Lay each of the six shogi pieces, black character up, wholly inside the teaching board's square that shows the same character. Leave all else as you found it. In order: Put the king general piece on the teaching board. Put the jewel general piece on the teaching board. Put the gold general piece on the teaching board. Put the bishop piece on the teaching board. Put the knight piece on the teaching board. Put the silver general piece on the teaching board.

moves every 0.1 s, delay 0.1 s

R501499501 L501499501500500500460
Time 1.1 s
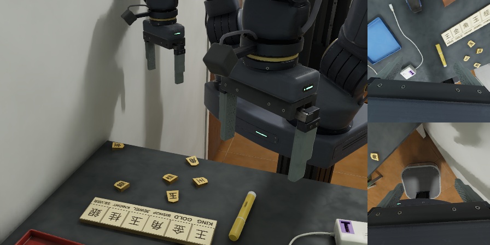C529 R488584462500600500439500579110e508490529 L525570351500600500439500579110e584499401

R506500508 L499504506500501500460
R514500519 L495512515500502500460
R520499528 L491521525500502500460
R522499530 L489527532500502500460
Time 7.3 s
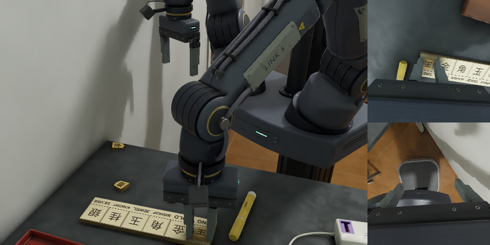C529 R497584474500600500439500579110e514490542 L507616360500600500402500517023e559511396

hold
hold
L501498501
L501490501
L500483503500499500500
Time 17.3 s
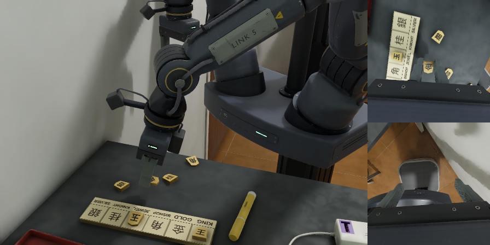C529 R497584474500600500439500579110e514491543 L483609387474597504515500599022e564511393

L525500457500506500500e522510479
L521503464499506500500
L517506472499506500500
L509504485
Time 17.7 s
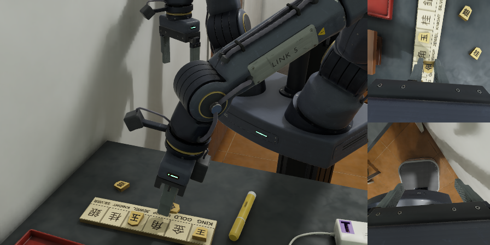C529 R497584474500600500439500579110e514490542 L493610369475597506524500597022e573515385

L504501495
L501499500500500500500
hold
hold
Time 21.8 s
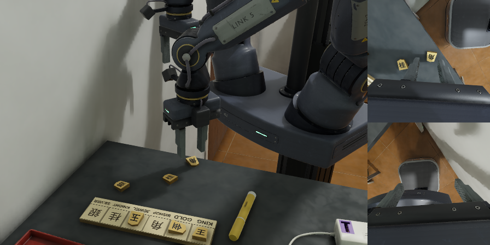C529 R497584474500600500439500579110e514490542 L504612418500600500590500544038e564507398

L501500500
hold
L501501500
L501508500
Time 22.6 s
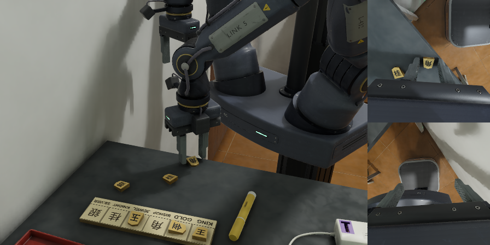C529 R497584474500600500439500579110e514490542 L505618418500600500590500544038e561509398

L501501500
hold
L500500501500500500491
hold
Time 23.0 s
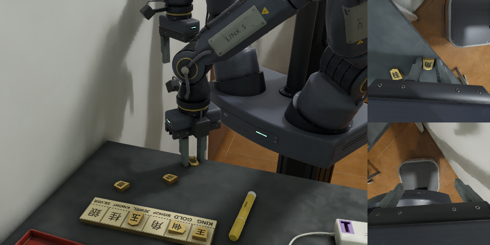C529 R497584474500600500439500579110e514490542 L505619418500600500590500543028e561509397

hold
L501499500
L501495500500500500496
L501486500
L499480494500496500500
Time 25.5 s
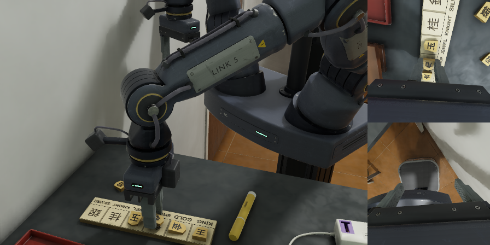C529 R497584474500600500439500579110e514490542 L486615367500600500525500597023e555523388

L501504500
L501501501500500500510
hold
hold
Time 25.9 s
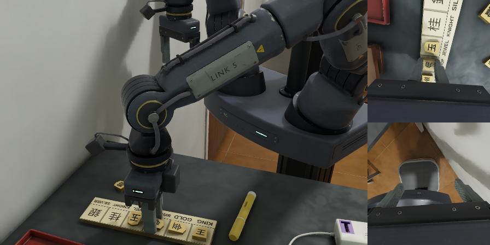C529 R497584474500600500439500579110e514490542 L487616367500600500524500597023e555524387

hold
hold
hold
L501498501
L501491501
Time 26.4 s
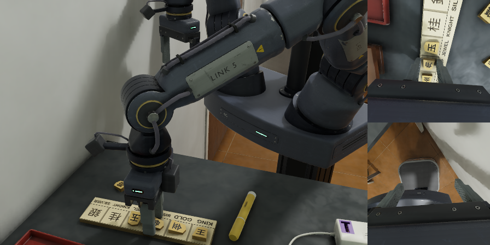C529 R497584474500600500439500579110e514490542 L487616367500600500524500597033e555523387

L501483503500501500500
L503483512500507500500
L506488525500514500506
L508494538500517500500
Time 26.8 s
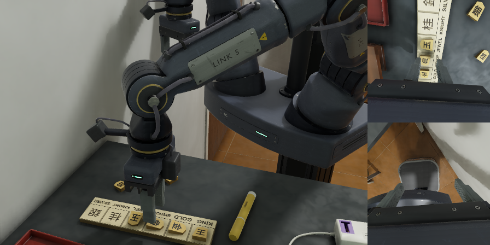C529 R497584474500600500439500579110e514490542 L487611370500600500531500595033e556521389

L510497547500518500500
L510498550500518500500
L511500550500518500500
L509505544500518500500
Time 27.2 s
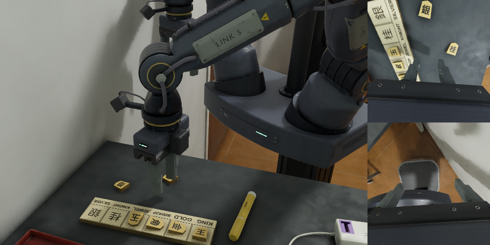C529 R497584474500600500439500579110e514490542 L492610392499600500557501582039e560512394

L508509533500516499500
L504506519501510499500
L502502507501504500500
L501500501
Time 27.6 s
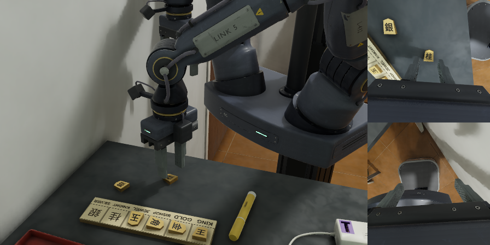C529 R497584474500600500439500579110e514490542 L493613401500600500569500572039e559512396

hold
L501501500
L501508500
L501515499500500500490
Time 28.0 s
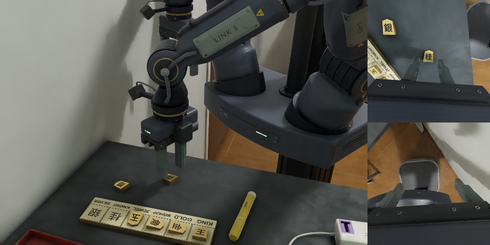C529 R497584474500600500439500579110e514490542 L494614401500600500569500572039e559512395

L501515500
L501509500
L501504500
L501501500
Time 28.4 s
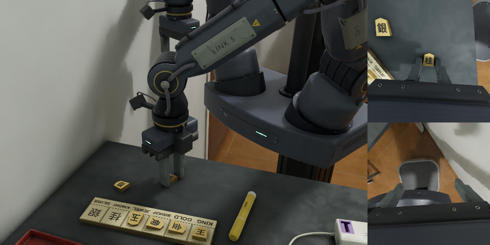C529 R497584474500600500439500579110e514490542 L494618401500600500569500572029e557514395

hold
L501499501500500500491
hold
L501498500
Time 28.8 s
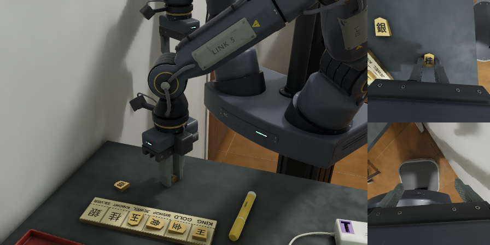C529 R497584474500600500439500579110e514490542 L494619401500600500569500572023e557514394

L500490500
L499482499500498500496
L492478490500493500500
L484480479500487500500
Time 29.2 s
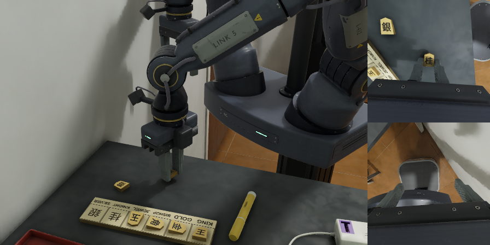C529 R497584474500600500439500579110e514490542 L492613399500600500566500575023e559513395

L475488468500484500500e488514494
L469495460499483500500e481522491
L467500456499483500500e476527492
L468500458499484501500
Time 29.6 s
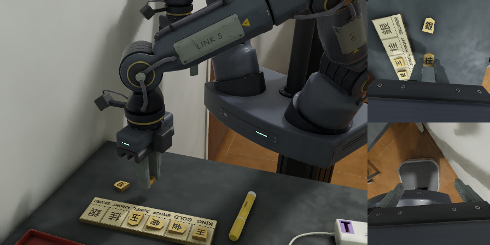C529 R497584474500600500439500579110e514490542 L480610383501600500546499589023e551521392

L472503464500484501500
L478505471500484501500
L488505484499489500500
L496501495
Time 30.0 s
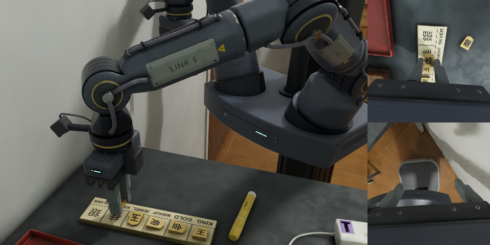C529 R497584474500600500439500579110e514490542 L471612371500600501527499596023e543530392

hold
hold
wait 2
L501505501500502500500
L501511501
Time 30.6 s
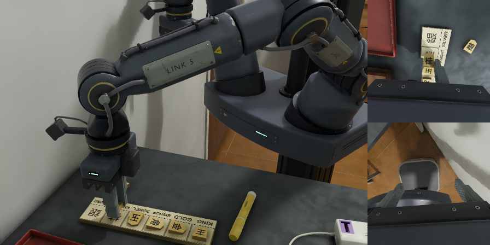C529 R497584474500600500439500579110e514490542 L470612371500600500527500596023e543531392

L501512501500502500500
L501508500
L501504500
L501501501500500501510
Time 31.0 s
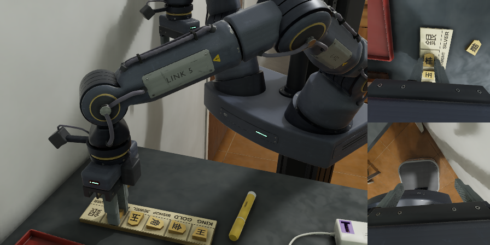C529 R497584474500600500439500579110e514490542 L471616371500600500529500596023e542532391

hold
hold
hold
hold
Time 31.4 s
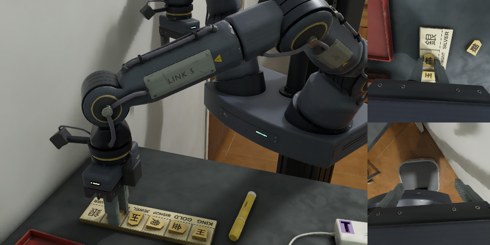C529 R497584474500600500439500579110e514490542 L471616371500600500529500596033e543532391

hold
L501498500
L501491500
L500483502500501500500
L499482513500507500500
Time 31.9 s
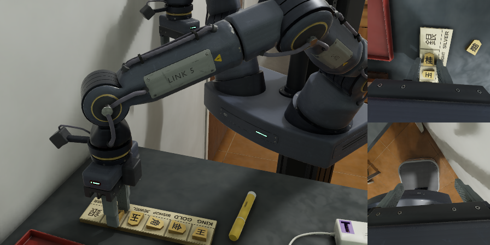C529 R497584474500600500439500579110e514490542 L471614371500600500529500596033e543531391

L499487526500514500506
L498493539500518500500
L498498546500518500500
L498505544500518500500
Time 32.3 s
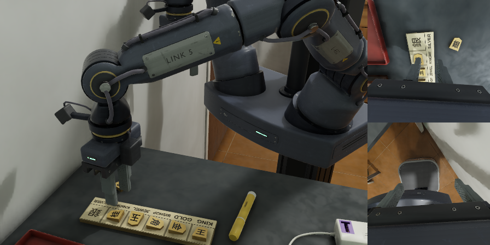C529 R497584474500600500439500579110e514490542 L470610383500600500547500588038e543526395

L498509534500516500500
L500507518500510500500
hold
L501499501
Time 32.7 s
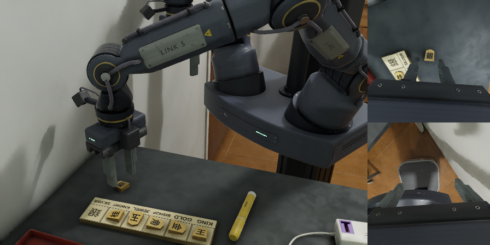C529 R497584474500600500439500579110e514490542 L469613395500600500563500578039e542525397

hold
L501501500
L501508500
L501515500500500499490
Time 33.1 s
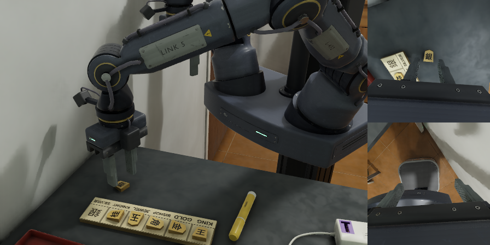C529 R497584474500600500439500579110e514490542 L469614395500600500563500578039e542525397

L501515500
L501510500500500500500
hold
L501501500
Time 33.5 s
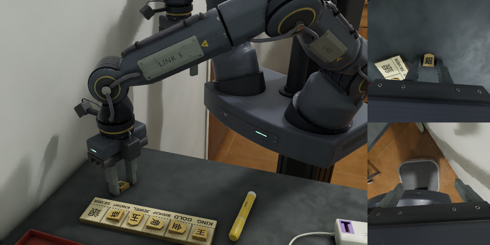C529 R497584474500600500439500579110e514490542 L469619395500600500563500578029e540528397

hold
L501499500500500500491
hold
hold
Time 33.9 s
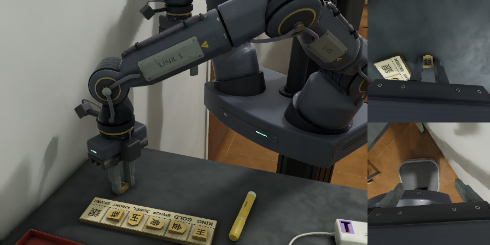C529 R497584474500600500439500579110e514490542 L469619395500600500563500578023e540528397

hold
L500495501500500500496
L500486501
L499480494500496501500
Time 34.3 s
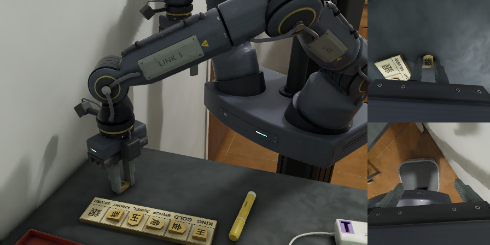C529 R497584474500600500439500579110e514490542 L469616395501600500563500578023e541527397

L495478483500489501500
L490483471500483500500
L486491462500481499500
L486500461500481500500
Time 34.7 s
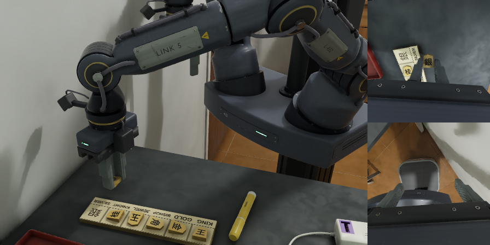C529 R497584474500600500439500579110e514490542 L465610384500600500546499589023e539530397

L488505466500481500500
L492505478499485501500
L497503490
L500500497
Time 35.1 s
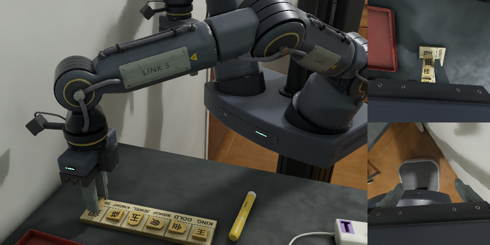C529 R497584474500600500439500579110e514490543 L461612374500600500527500596023e535537396

L501499500500500500500
hold
hold
L500506502500507500500
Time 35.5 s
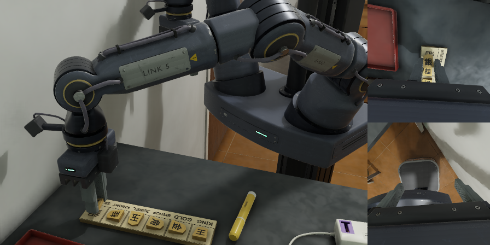C529 R497584474500600500439500579110e514490542 L461612374500600500527500596023e535537396

L499511502500512500500
L500512502500509500500
L500507501
L501504501
